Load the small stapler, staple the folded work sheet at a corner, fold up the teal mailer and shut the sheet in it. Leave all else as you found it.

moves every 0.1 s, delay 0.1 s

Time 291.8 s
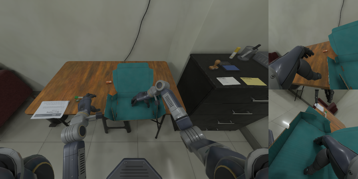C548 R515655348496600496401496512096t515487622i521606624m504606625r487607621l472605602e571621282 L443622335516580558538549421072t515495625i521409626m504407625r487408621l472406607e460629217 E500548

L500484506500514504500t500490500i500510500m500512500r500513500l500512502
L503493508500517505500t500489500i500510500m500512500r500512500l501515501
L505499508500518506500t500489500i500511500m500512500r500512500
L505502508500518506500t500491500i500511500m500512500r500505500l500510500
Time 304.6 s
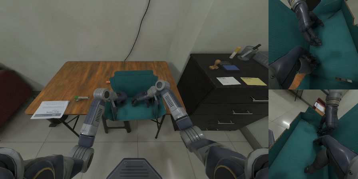C548 R515653347496600495401497512083t514500625i521597625m504599626r487601622l472601604e571620281 L480653353490598517416501446000t516461624i523449626m504449624r487449620l473451609e444630264 E500548

R502471499t501511500i500488500m500489500r500488500l501494503
R508471499501500501500t500507499i500488500m500488500r500488500l501491503
R515473498501499501500t500506500i500489500m500488500r500488500l501489503
R522476498501499502500t500508500i500488500m500488500r500488500l500490502e513495502
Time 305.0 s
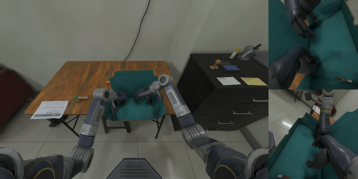C548 R519640347495600496401495512055t515512624i521581625m504584626r487585622l473589609e573618283 L480653353490598517416501446000t516461624i523449626m504449624r487449620l473451609e444630264 E500548

R527478497501499502500t500509500i500495500m500488500r500488500l500487500
R529479497502498502500t500508500i500495500m500495500r500493500l500489500
R529480497502498502500t500502500i500496500m500494500r500495500
R530481497501498502500t500499500i500499500m500499500r500497500l500497500
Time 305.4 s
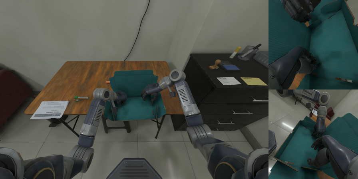C548 R531631346492600499401492509038t515521625i521573626m504574626r487575622l473575609e579617283 L480653353490598517416501446000t516461624i523449626m504449624r487449620l473451609e444630264 E500548

R530482497501498502500t500504499i500497499m500496499
R529487498501499502500t500502500i500499500m500499500
R529493498501499501500t500504499i500497499m500498499
R528499497501499501500t501508499i500495500m500497500
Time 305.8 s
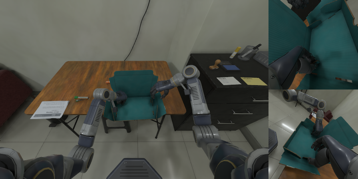C548 R543625345489599501401489507034t515523624i521571625m504572625r487572622l473574609e583615282 L480653353490598517416501446000t516461624i523449626m504449624r487449620l473451609e443630264 E500548

R527504497500499502500t500499500i500500501m500500501 Lt502473488i496519491l498501500
R526506498500499502500i500502501m500501501e514496494
R525505498500499502500e519493493
R526505498500499501500e520492493
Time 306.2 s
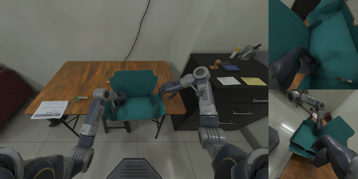C548 R557627344485599501401485505033t515523624i521571626m504571626r487572622l473574609e590614279 L480653353490598517416501446000t516461624i522449626m504449624r487449620l472451609e443630264 E500548

R526505498500499501500e518492494
R524505498500499502500e514493495
R521504498500499502500e512494496
R513503498e508496498
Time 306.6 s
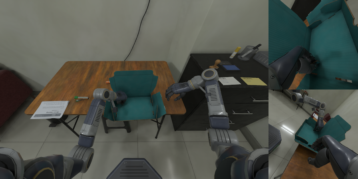C548 R568629344482598501402482504034t515522624i521571626m504571626r487572622l473574609e597611276 L480653353490598517416501446000t515461624i522449626m504449624r487449620l472451609e443630264 E500548

hold
L497505498
R498499500
hold
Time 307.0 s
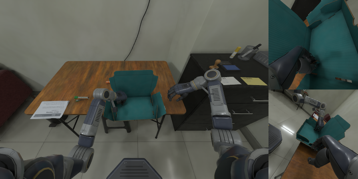C548 R569630343482598501402482504034t515522624i521571626m504571626r487572622l473574609e597610276 L480653353490598517416501446000t515461624i522449626m504449624r487449620l472451609e443630264 E500548

hold
R499499499 Lr500500501l500502499
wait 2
R497510499 Lr501502499
R496521499
R495525499
